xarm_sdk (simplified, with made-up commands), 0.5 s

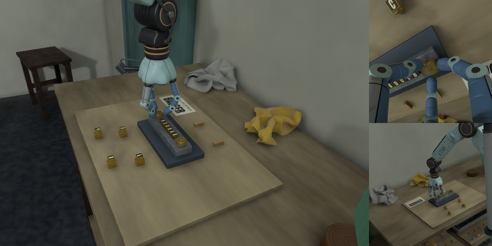R 452 226 70, 2 0 -100, 76 65 1, 27, tips 0 -21 145, 19 9 145, -18 13 145. Base. Camera 298 -417 449, 29 79 -53, 95 -31 5
arm.set_servo_cartesian([452.4, 226.0, 70.2, 179.2, 0.6, 130.3])
arm.set_gripper_position(161)
arm.move_thumb(0.0, -21.4, 144.8)
arm.move_index(18.8, 9.2, 145.1)
arm.move_middle(-17.9, 13.0, 145.5)
base.move(0.0, 0.0, 0.0)

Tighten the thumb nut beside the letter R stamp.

arm.set_servo_cartesian([451.9, 225.9, 63.3, 179.3, 0.8, 156.4])
arm.set_gripper_position(203)
arm.move_thumb(0.0, -24.9, 146.2)
arm.move_index(21.6, 12.0, 146.3)
arm.move_middle(-20.9, 13.0, 146.6)
base.move(-0.1, 0.1, 0.0)
